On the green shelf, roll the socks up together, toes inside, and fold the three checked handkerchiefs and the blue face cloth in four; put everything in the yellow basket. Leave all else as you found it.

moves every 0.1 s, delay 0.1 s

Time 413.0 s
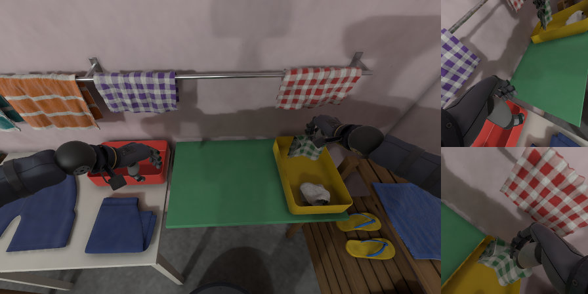C550 R582629373495595531487469594000t516543621i521558625m504557625r487553622l472555609e631577268 L447629335505600507441509420043t515482624i521424625m503424626r488423621l473422610e371570260 E500550

R511515514504505500500
R508512510503504500500
R505507506502502500500
R502502502501501500500
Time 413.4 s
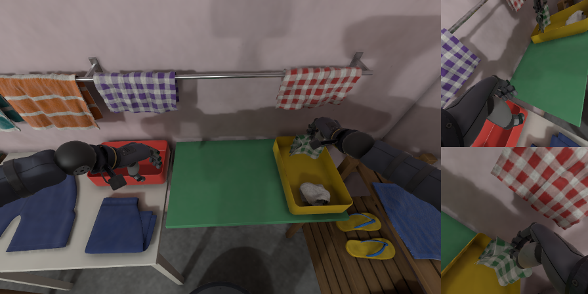C550 R586636379497593536494464593000t516543621i521558625m504557625r487553622l472555609e627583269 L447629335505600507441509420043t515482624i521424625m503424626r488423621l473422610e371570260 E500550

R501500500
hold
hold
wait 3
R499502503501500500500
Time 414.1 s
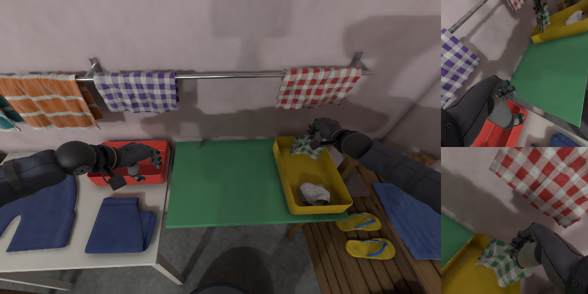C550 R587636379497593537494463593000t516543621i521558625m504557625r487553622l472555609e627584269 L447629335505600507441509420043t515482624i521424625m503424626r488423621l473422610e371570260 E500550

R499503507503500500500
R498505511504500500500
R498506514505500500500
R498506515505500500500
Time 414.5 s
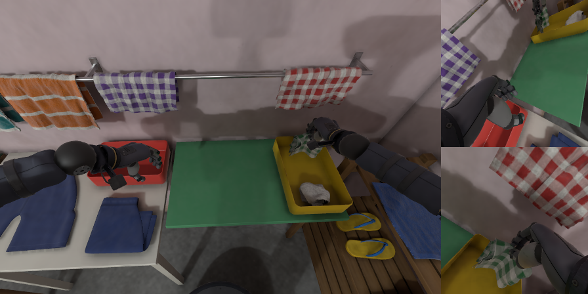C550 R586638382497592540494460591000t516543621i521558625m504557625r487553622l472555609e625587271 L447629335505600507441509420043t515482624i521424625m503424626r488423621l473422610e371570260 E500550

R497507514505500500500
R497508513506501500500
R498509510506501500500
R499510506505500500500
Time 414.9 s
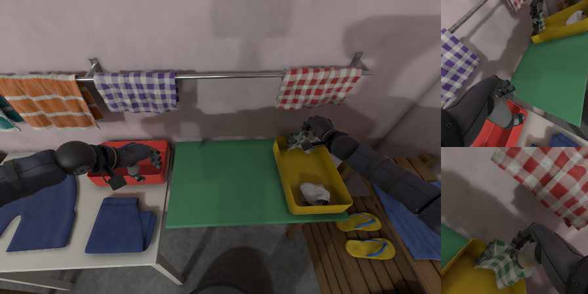C550 R585641389497588547495453588000t516543621i521558625m504557625r487553622l472555609e620593273 L447629335505600507441509420043t515482624i521424625m503424626r488423621l473422610e371570260 E500550

R500512502503500500500
R500514497502500500500t501511496
R500514494502500500500
R501514491
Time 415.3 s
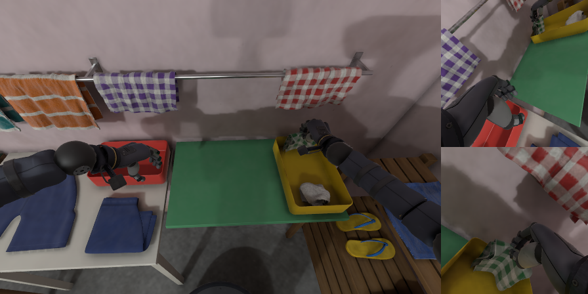C550 R585646390497585552495448585000t516543621i521558625m504557625r487553622l472555609e615600271 L447629335505600507441509420043t515482624i521424625m503424626r488423621l473422610e371570260 E500550

R500514490501500500500l500499500
R500513489m501494498
R501513489
R501512489i500490497
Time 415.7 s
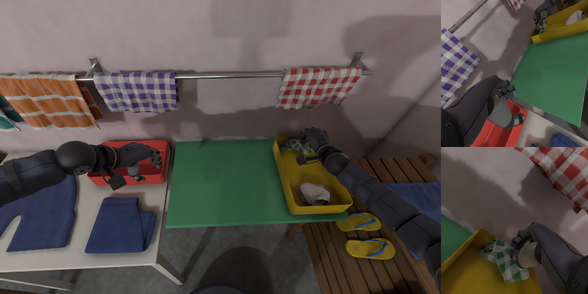C550 R585652386497585553495447585000t516543622i521558625m504557625r487553622l472554609e613605266 L447629335505600507441509420043t515482624i521424625m503424626r488423621l473422610e371570260 E500550

R501513488t501512495r500499500
R500512488499500500500i499489496
R500511488498500500500i499489496
R501511488497500500500
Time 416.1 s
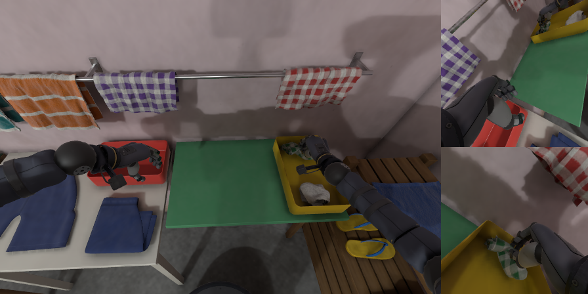C550 R586658381497585553495447585000t516543622i521558625m504557625r487552622l472554609e612608261 L447629335505600507441509420043t515482624i521424625m503424626r488423621l473422610e371570260 E500550

R501511487497500500500e505498494
R501510487498500500500e504498493
R500510487497500500500e503499493
R500510487496500500500e504499494
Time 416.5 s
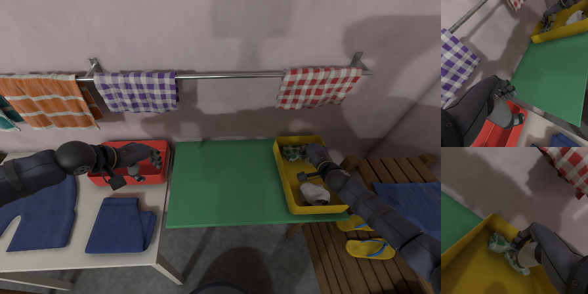C550 R586663375497587549495450587000t516543622i521558625m504557625r487552622l472554609e614608258 L447630335505600507441509420043t515482624i521424625m503424626r488423621l473422610e371570260 E500550

R501510487496500500500e506497495
R501509486495500500500e508494496
R501508486495500500500e508492497
R500506488496500499500
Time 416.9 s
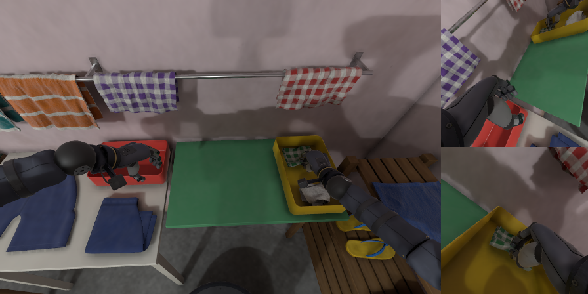C550 R586667369497590544495456590000t516543622i521558625m504557625r487552622l472554609e616607256 L447629335505600507441509420043t515482624i521424625m503424626r488423621l473422610e371570260 E500550

R500503492497500499500
R500502496498500500500t501513495
hold
hold
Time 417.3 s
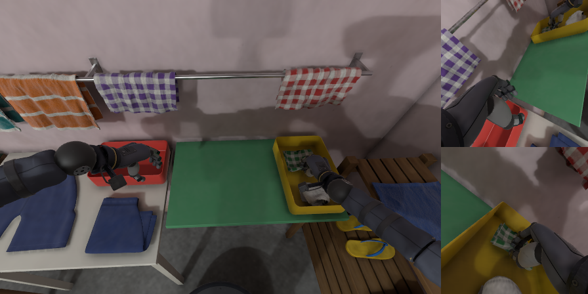C550 R586669365498592539495461592000t516543622i521558625m504557625r487552622l472554609e618605255 L447630335505600507441509420043t515482624i521424625m503424626r488423621l473422610e371570260 E500550

R500500500499500500500t501511496i499490497l500499500
R500500499497500500500t501510497i500491497
R500500499496500500500t500506498i500493497m500496498r500501500l500501500
R500499499495500500500t500497500i500499499m500501499r500506500l500506500
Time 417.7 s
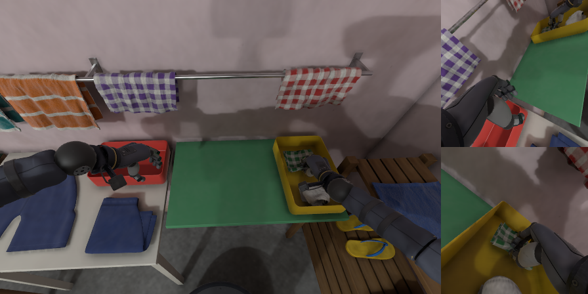C550 R587669365498593537495463593000t516543622i521558626m504557626r487552622l472553609e619604256 L447630335505600507441509420043t515482624i521424625m503424626r488423621l473422610e371570260 E500550

R500500499494500500500t499490502i500503500m500504500r500508500l501507500
R500500499494500500500t499490502r500508500l500507500
R500500498494500500500t499488501i500507500m500507500r500508500l500507500
R500499498494499500500t500495500i500504500m500504500r500505500l500506500
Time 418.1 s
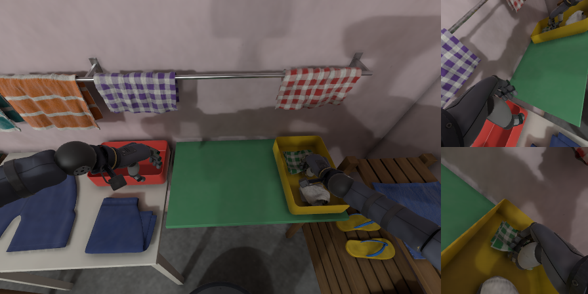C550 R586670364498596530495470595009t515535624i521560625m504560625r487559622l473560609e621599260 L447630335505600507441509420043t515482624i521424625m503424626r488423621l473422610e371570260 E500550

R500499498494500500500t500493500i500506500m500506500r500506500l500508500
R501499498495500500500t500496500l500505500
R501499497496500500500t500494500i500506500m500506500r500506500l500506500
R500499497496500500500t500497500i500503500m500503500r500504500l500503500
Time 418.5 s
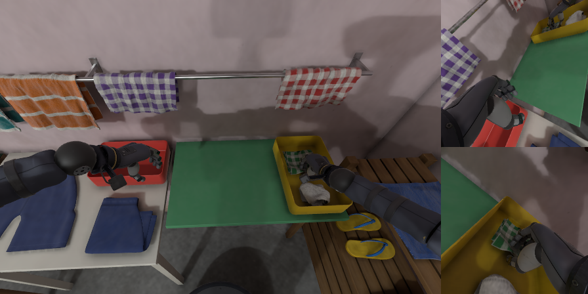C550 R587669363498598521494479598023t515528624i521566625m504566625r487566622l472569609e623595264 L447630335505600507441509420043t515482624i521424625m503424626r488423621l473422610e371570260 E500550

R499498497495500500500t500494500i500506500m500505500r500506500l500506500
R500496497496500499500i500504500l500504500
R500494497497500499500t500495500i500504500m500504500r500504500l500504500
R500491497497500500500i500503500m500503500r500503500l500503500
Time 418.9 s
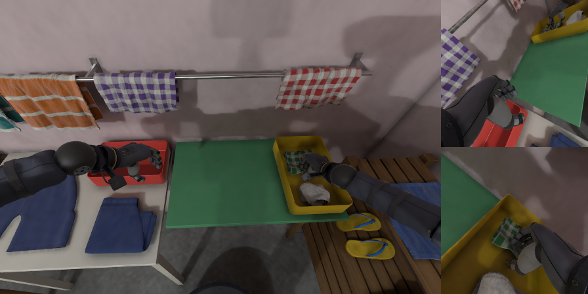C550 R587668361499599515494485599035t515522624i521572625m504572625r487573622l472574609e624592265 L447630335505600507441509420043t515482624i521424625m503424626r488423621l473422610e371570260 E500550

R501488497
R501485497498500500500t500498500i500502500m500502500l500502500
R502481497r500501500
R502478498500499500500
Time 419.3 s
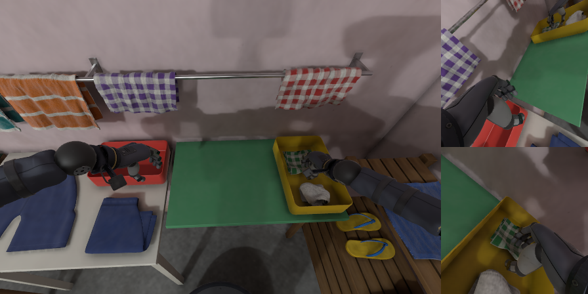C550 R587663360499599511495489599041t515519624i521575625m504575625r487576622l472577609e626588265 L447630335505600507441509420043t515482624i521424625m503424626r488423621l473422610e371570260 E500550

R505474498502498500500m500501500
R506471498503498501500
R507469498503498501500
R507467498503498500500t501499500i500501500r500501500l500501500e511479493
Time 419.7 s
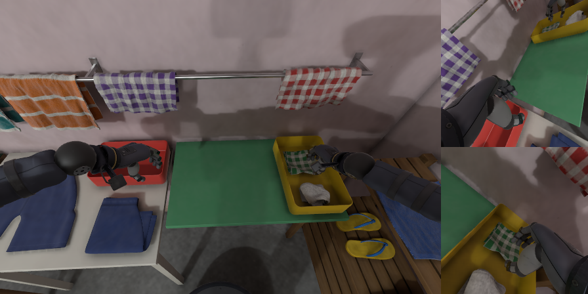C550 R589652359499599514492486599043t514518624i521576625m504576625r487576622l472578609e631582263 L447630335505600507441509420043t515482624i521424625m503424626r488423621l473422610e371570260 E500550

R508465499504498500500e511477492
R509464499504498501500m500501500
R510464499504498501500
R511463500504497501500
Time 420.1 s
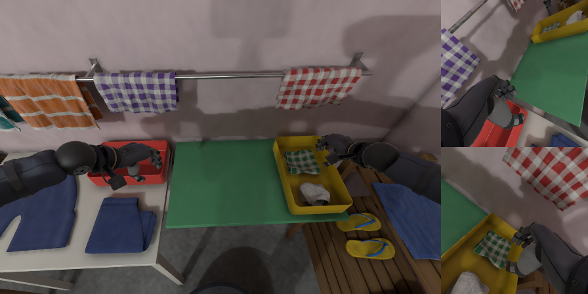C550 R592637359498598519490481598044t515517624i521576625m504576625r487577622l472579609e636572259 L447630335505600507441509420043t515482624i521424625m503424626r488423621l473422610e371570260 E500550

R510463500504497500500
R510464500504497500500t500499500i500501500r500501500l500501500
R508471500503498501500
R506479500502499501500
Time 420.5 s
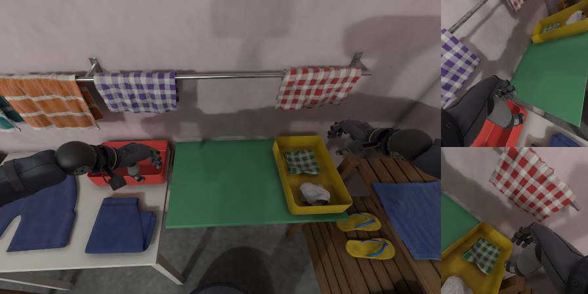C550 R597620359496597525485474596045t515517624i521577625m504577625r487577622l472579609e639563254 L447630335505600507441509420043t515482624i521424625m503424626r488423621l473422610e371570260 E500550

R503489500501499500500
hold
hold
hold
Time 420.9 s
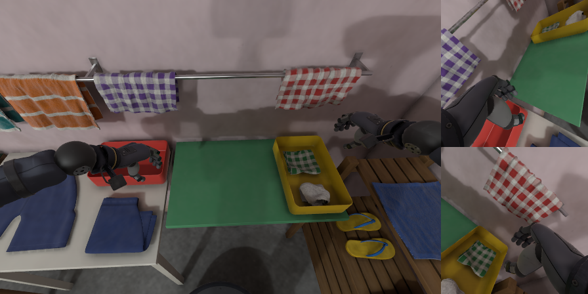C550 R599614359495596527484472595045t515517624i521577625m504577625r487578622l472580609e640561252 L447630335505600507441509420043t515482624i521424625m503424626r488423621l473422610e371570260 E500550

hold
R500496500 L507494502501499499500
R500490501 L515488504501497498500t500501500l500499500
R501484502 L523482506502496498500
R502481503 L529477508503495497500
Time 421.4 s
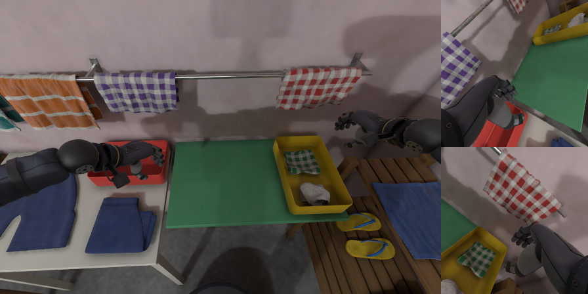C550 R599613359496596527484473595045t515517624i521577625m504577625r487578622l472580609e640560252 L450627336507599508442510419043t515482624i521424625m503424626r488423621l473421610e372571262 E500550

R502479503 L532474508503494496500
R501479503 L533474508503494496500e515508525
R501479503 L532475508503495496500
R501479503501500500500 L532475509503495496500i500499500m501499500r500499500
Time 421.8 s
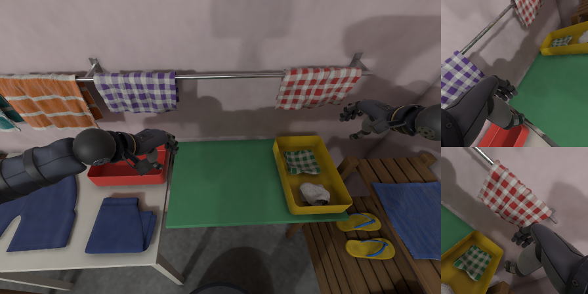C550 R599604360495596527484472595046t515517624i521577625m504577625r487578622l472580609e640559252 L464616340511599513450517415044t515483624i521424625m503424626r488423621l473421610e377575271 E500550

R501479503 L532475509503494497500
R502479503 L532475508503494497500
R502479503 L532474508504495496500
R501479503 L532474508504495496500
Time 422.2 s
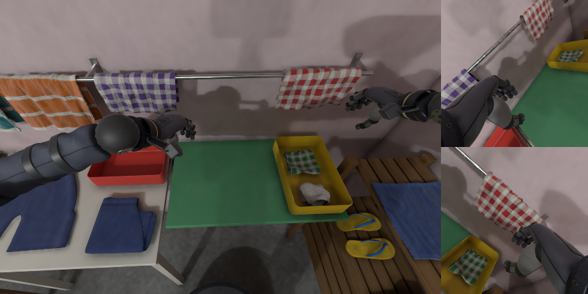C550 R600594362496596528484472595046t515517624i521577625m504577625r487578622l472580609e640558253 L478605344515597519459523412045t515483624i521423625m504423626r488423621l473421610e387579284 E500550

R501479503 L532475508503494496500
R501479503 L532476509503494496500t500501500l500499500
R501481504501500500500 L532477510503495497500e533496527
R501483506 L532478511503495497500e534494525
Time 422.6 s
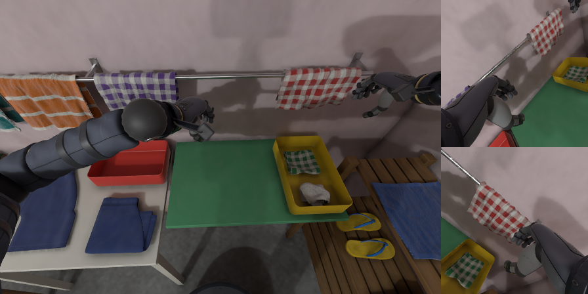C550 R600585363496596528484472595046t515517624i521577625m504577625r487578622l472580609e640557254 L493594348519595525468530410045t515483624i521423625m504423626r488423621l473421610e401581296 E500550

R501485509 L532481513503495498500e535495522
R501487511 L532483516502496499500e537493520
R501490513 L531486518501496499500e536492518
R500492515 L531488519501496499500e536493515
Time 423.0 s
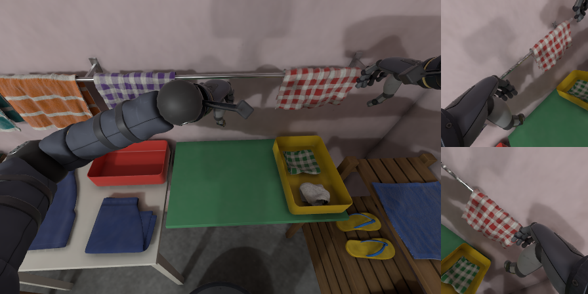C550 R601578367495596529484471594046t515517624i521577625m504577625r487578622l472580609e638558259 L507585355519593530476534409046t515484624i521423625m504423626r488423621l473420610e417578307 E500550

R500493515 L531488520501496499500e536491513
R500491515 L531488520502495499500e534490511
R500491515 L531488519502495499500e535487510
R500491515e494500515 L531488519502496499500
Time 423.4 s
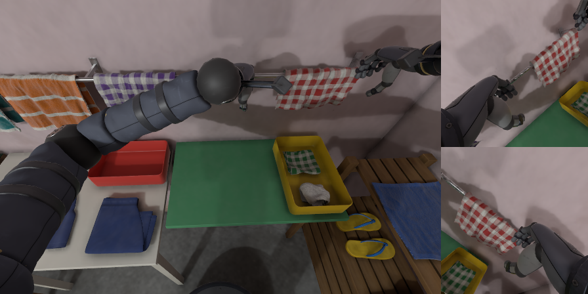C550 R601575373495596529484471594046t515517624i521577625m504577625r487578622l472580609e636560266 L521580364519593533482536408046t515484624i521423625m504423626r488423621l473420610e433574313 E500550

R501492514e494497515 L531487519501496499500
R501492514 L531488519501496499500
R500492515 L531488519502496499500e535483502
R500492515 L531488519502496499500e533473502
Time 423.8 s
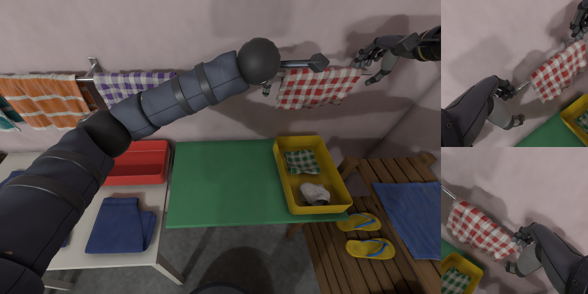C550 R601571380495596529484471594046t515517624i521577625m504577625r487578622l472580609e633559273 L535574373517592535489537408046t515484624i521423625m504423626r488423621l473420610e449567316 E500550

R500493514 L529489519502496499500e530466501
R500494514 L527490518501496498500e529468498
R500497512 L524494516501496498500e527475495
R500501510 L520499514501497499500e525481495
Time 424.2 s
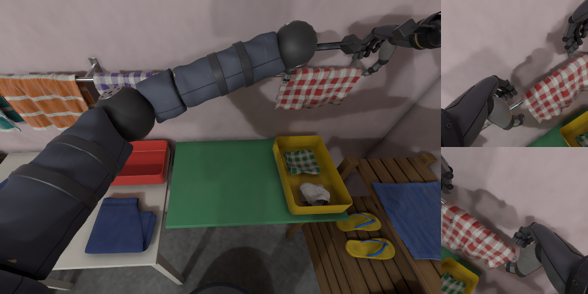C550 R601568387495596529484471594046t515517624i521577625m504577625r487578622l472580609e629559279 L548570381516591538495539408046t515484624i521423625m504423626r488423621l473420610e463555316 E500550

R499507508e497503504 L513504512e518486495
R499511507e497506504 L508508510e511491497
R498512507 L504511508e506495498
R498515505 L503514507e505500498
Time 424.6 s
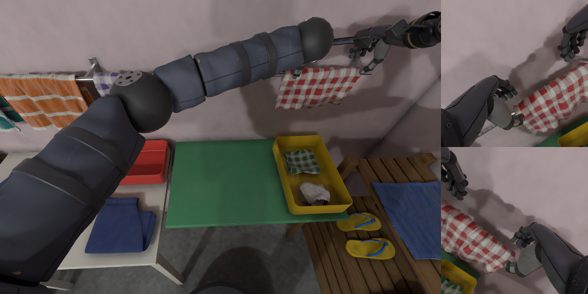C550 R601570391495596529484471594046t515517624i521577625m504577625r487578622l472580609e627560282 L554571387516591539498540408046t515484624i521423625m504423626r488423621l473420610e472548314 E500550

R499516504500500500500 L502515507
R500515504 L503515505
R500512504 L502512504
R499509503 L501508503
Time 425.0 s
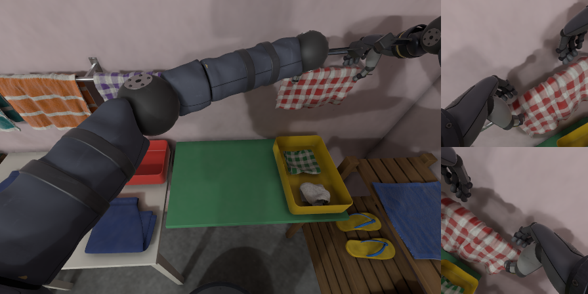C550 R601577393495596528484471594046t515517624i521577625m504577625r487578622l472580609e626562283 L556577390516591539498540408046t515484624i521423625m504423626r488423621l473420610e475549313 E500550

L500504502
hold
hold
hold
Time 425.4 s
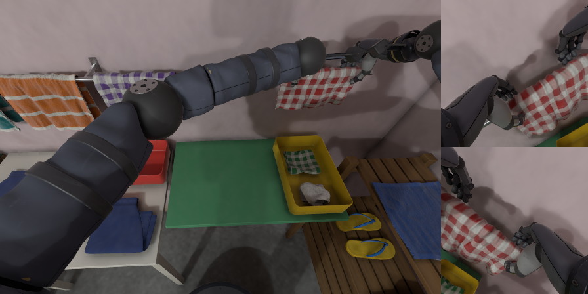C550 R601580394495596529484471594046t515517624i521577625m504577625r487578622l472580609e626563283 L556580391516591539498540408046t515484624i521423625m504423626r488423621l473420610e475550313 E500550

hold
hold
Rt500502500i500499500m500499500r500497500l501498500 Lt500497500i500501500m500501500r500502500l500503500
Rt500507500i500497500m500498500r500494500l501494500 Lt501492499i500504499m500502499r500506500l500507500
Rt500505500i500495500m500495500l500496500 L499499500501499500500t500495500i500505500m500505500r500505500l500503500
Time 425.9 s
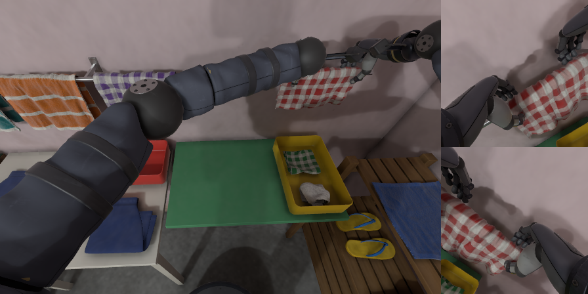C550 R601579394495596529484471594044t515517624i521577625m504577625r487576622l472578609e626563283 L556580391516591539498540408044t515482624i521423625m504423626r488424621l473422610e475550313 E500550

Rt500507500i500491500m500491500r500492500l500493500 Lt500492500i500508500m500509500r500508500l500506500
Rt500507500i500491500m500491500r500496500l500493500 Lt500491500i500511500m500512500r500505500l500510500
Rt500504500i500498500m500500499r500496500l500495500 Lt500498500i500501500m499500500r500504500l500506500
Rt499500500i500497500m500497500r500497500 Lt500493498i500503499m500501499r500505500l500505500
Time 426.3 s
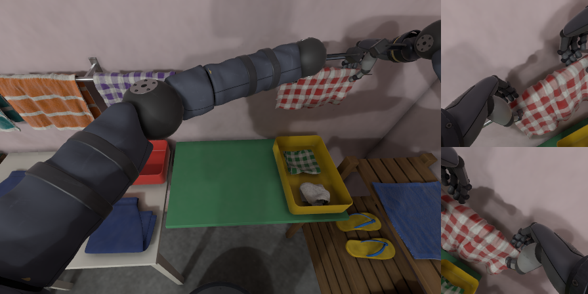C550 R601579394495596529484471594026t515526624i521567625m504568625r487569622l472570609e626563283 L556579391516590540499541409024t515472624i521434625m504434625r488432621l472431610e475550313 E500550

Rt500503500i500495500m500495500r500495500l500495500 Lt500497500i500504500m500505500l500506500
Ri500495500m500496500r500495500 Lt500498500i500504500m500505500r500505500
Rt500504500i500495500m500495500r500495500l500494500 Lt500499501i500503500m500504500r500505500l500506499
Rt500504500i500495500m500495500r500495500l500494500 Lt500498500i500504500m500505500r500505500l500506499
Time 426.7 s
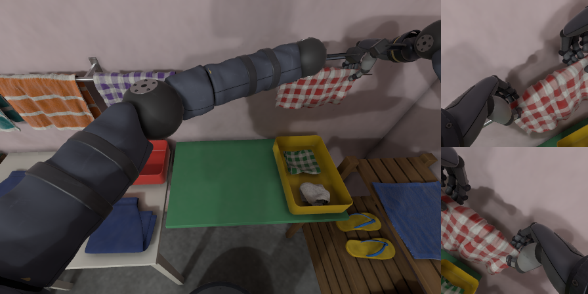C550 R601579394495596529484471594020t515529624i521563625m504564625r487563622l472565609e626563283 L556579391516590540499541409018t515470624i521437625m504436625r488437621l472438610e476550313 E500550

Ri500495500r500495500l500494500 Lt500497500r500505500l500506500
Rt500504500i500494500m500495500r500494500l500494500 Lt500496500i500504500m500505500r500505500
Rt500505500i500494500m500495500r500494500l500494500 Li500505500m500505500r500505500l500505500
Rt500505500i500493500m500495500r500494500l500494500 Lt500495500m500506500r500505500l500506500
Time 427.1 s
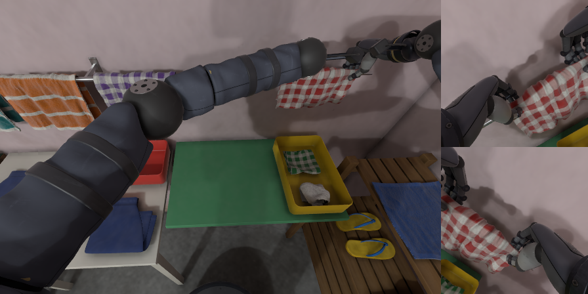C550 R601579394495596529484471594013t515531625i522559626m504558625r487557622l472557610e626563283 L556579391516590540499541409014t515469625i521439626m504440626r487443622l472444609e476550313 E500550

R500500500t500507500i499491499m500495500r500494500l501494500 Lt500498500i500506500m500506500r500506500l500506500
Rt500503499i499496498m500494499r501493499l501494500 Li500507499m500508499r500507499l501500500
Rm500493499r501492499 Lt500497499i500508499m500509498r500508499
Rm500493499r501496498 Lt500494499m500504498r501506498l500500499
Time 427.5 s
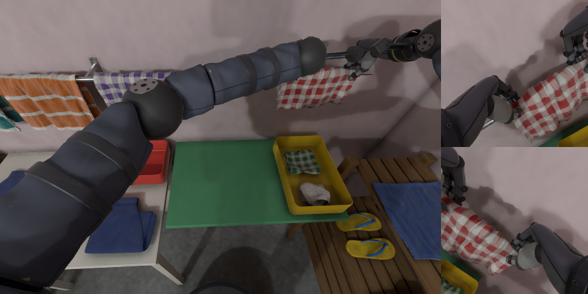C550 R601579394495596529484471594012t515529626i521557627m504555626r487554623l472550610e626563283 L556579391516590540498541409013t515471626i521442627m504444627r486445623l472448610e476550313 E500550

Rm500493499 Lt500488497i499506498m500505497
Rt500508498i500497499m500497498r501495498 Lt500483496i499508497m501506497r502506497l500501500
R500500498t500512497i500494498m500496497r501496498 Lt501482496i499509497
R500499498t501516496i500492498m501495497 L500501497t501481495m501507497r501506498
R500497498t501517496m501494497r501495498 L500500497
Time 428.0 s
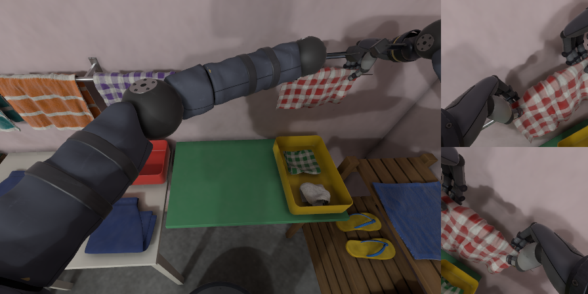C550 R601579394495596529484471594011t515529625i521556626m504554627r487553623l473549610e626563283 L556579391516590540498541409013t515471626i521443627m504444627r487446623l473448609e475550313 E500550

R500496497i499491497r501496498 L500499497i499511496m500508496r501506497
R500495497 L500498496r501507497
R500495497t501517495r501495498 L500497495
R500494496 Lr501506497
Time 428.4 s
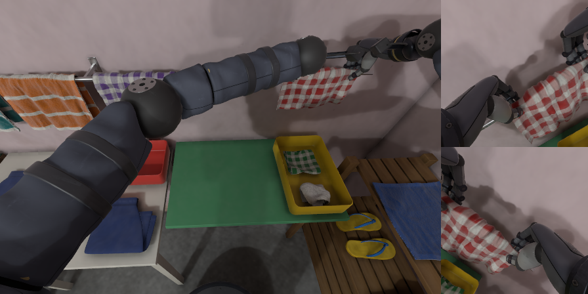C550 R601579393495596528484471594010t515530625i521557626m504554627r487554623l473549610e626563282 L556579391516590540498540409012t515471626i521442627m504444627r487446624l473448609e475550312 E500550

R500493496r500496498 L499496494
R500492496 L499495494
R500491495r501495498 L499494494
R500490495r501496498 L499493493
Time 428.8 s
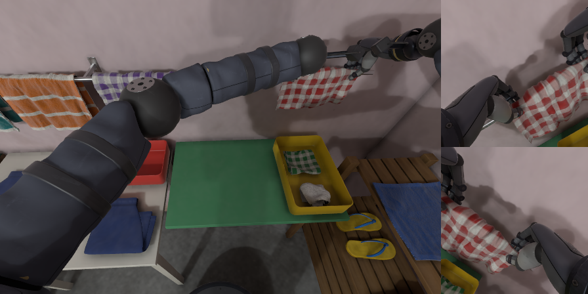C550 R600579393495596528484472595010t516530625i521556626m504554627r487553623l473549610e626563282 L556579390516591540498540408012t515471626i521442627m504444627r486446623l473448609e474550312 E500550

R500489494 L499493493l500501500
L499493492
R499489494 L499492492
R499489494m500492496 L499492492
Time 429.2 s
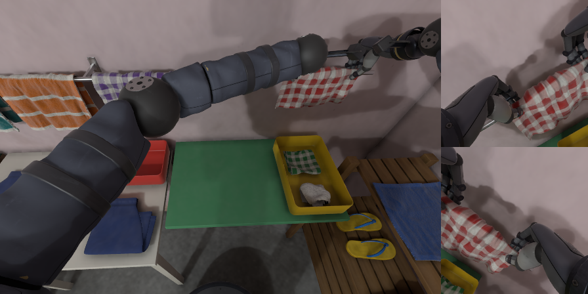C550 R601578393495596528484472595012t517529625i521557626m504555627r487554623l473549610e626562281 L555578390516591539498540408013t516471626i521443627m504444627r486445624l473449609e474549312 E500550

R499489494 L499493492l500501500
R499493495 L499497494r501505498
R499501499 L500501498t500494498i500503499m500504499
R501502502
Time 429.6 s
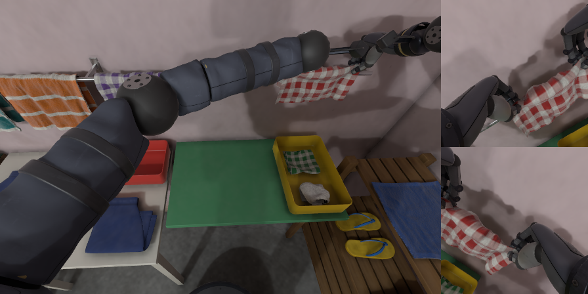C550 R601575393495596529484470594000t516538623i521552624m504550625r488550621l473549610e627562284 L556575390516590540498541409000t516462624i521448625m504448625r487451621l473449609e474549314 E500550

R501500501 L500500501t500493498i500504498
R500498499 Lt500492497i500505498m500502499l500501500
R500497499 L499499499t501490497i499506498
R500498499 Lr500501500
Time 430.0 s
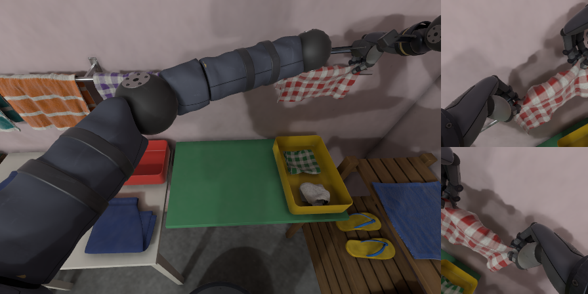C550 R601574392495596529484471594000t516538623i521552625m504550625r488549621l473549610e627562283 L556575389516590540499541409000t515462624i521447625m504449625r487451621l473450609e473548313 E500550

hold
L500499500l500501500
hold
hold
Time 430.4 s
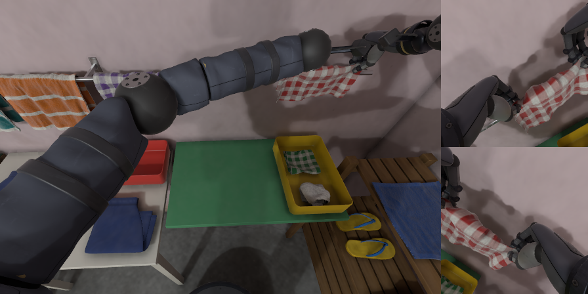C550 R601574392495596529484471594000t516538623i521552625m504550625r488549621l473549610e627561282 L555574388516590540499541409000t515461623i520447625m504450625r487452621l473451609e473548313 E500550

hold
Lr500501500
hold
hold
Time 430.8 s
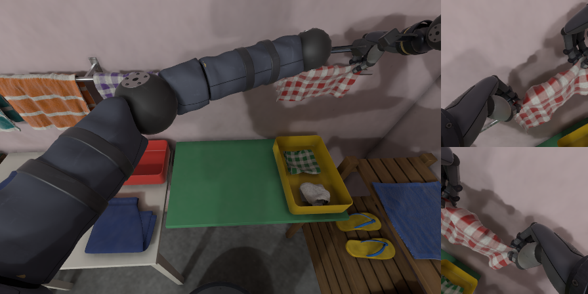C550 R601574392495596529484471594000t516538623i521552625m504550625r488549621l473549610e627561283 L555574388516590540499541409000t515461623i520447625m504450625r487452621l473451609e473548313 E500550

hold
hold
Lr500501500
hold
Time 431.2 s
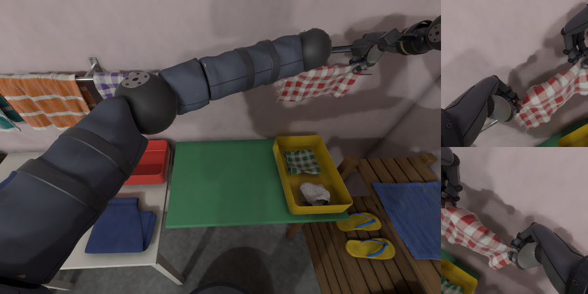C550 R601574392495596529484471594000t516538623i521552625m504550625r488549621l473549610e627561283 L555574388516590540499541409000t515461623i520447625m504450625r487453621l473451609e473548313 E500550

hold
hold
hold
Lr500501500
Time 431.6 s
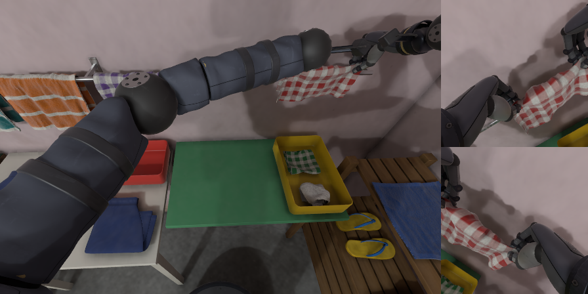C550 R601574392495596529484471594000t516538623i521552625m504550625r488549621l473549610e627561283 L555574388516590540499541409000t515461623i520447625m504450625r487454621l473451609e473548313 E500550

R499499500t500510497i500495498 Lt501490496i500508497m501503499
R499496498t501514495i499493497m501496498 L499496498t501486495i500509496m501504498e497494500
R500491496e502496497 L499491496i500510496e496488500
R500486493i499492497 L499485493e495484500
